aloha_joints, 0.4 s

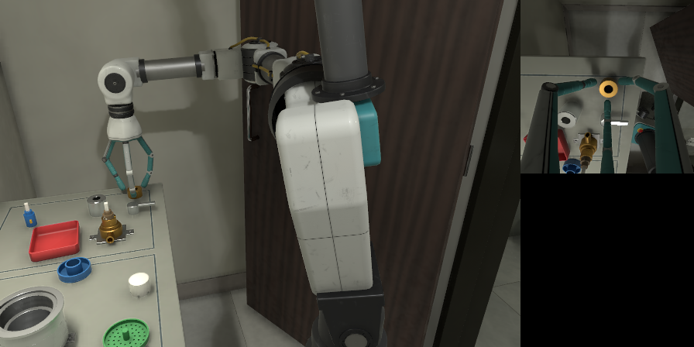R joints 92 74 -85 92 -93 87 25, 541 -430 25, 0 0 -100, -99 12 0, 49, tips 0 -30 199, 28 15 199, -27 16 200. Torso joints 207. Base. Camera 88 512 548, 10 -89 -44, -99 -12 0
[1.611, 1.300, -1.479, 1.609, -1.624, 1.517, 0.432, 0.28, 0.000, -0.030, 0.199, 0.028, 0.015, 0.199, -0.027, 0.016, 0.200, 0.207, 0.000, 0.000, 0.000]

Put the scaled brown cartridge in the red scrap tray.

[1.713, 1.261, -1.428, 1.684, -1.583, 1.666, 0.312, 0.24, 0.000, -0.027, 0.199, 0.024, 0.013, 0.199, -0.023, 0.013, 0.200, 0.207, 0.000, 0.000, 0.000]
